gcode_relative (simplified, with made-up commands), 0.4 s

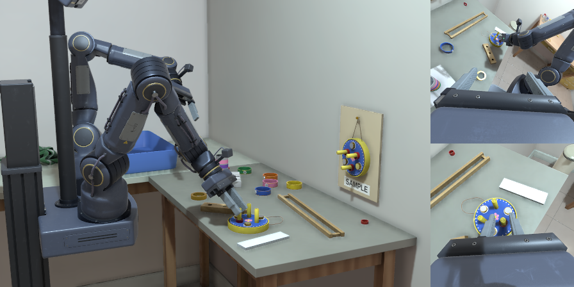R 417 -355 59, 46 -50 -73, -74 -68 0, 31. L 371 37 289, 2 -80 -60, -86 -33 40, 110. Base. Camera -172 -1765 579, 34 92 -21, 94 -35 -1

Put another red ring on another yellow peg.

T1 G91 G1 X49.6 Y-13.9 Z24.8 A-0.1 B0.0 C4.1 S38.1
T2 G91 G1 X0.2 Y0.2 Z-0.1
